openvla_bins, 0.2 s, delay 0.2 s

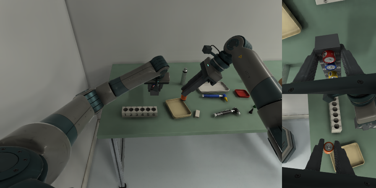R 203 -14 683, -55 58 60, 18 -62 76, 25. L 80 -29 893, 0 37 93, -100 0 0, 50. Camera 635, 0 -78 -63

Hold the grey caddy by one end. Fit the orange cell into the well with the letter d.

124 127 132 128 130 128 1 132 135 121 128 148 144 79
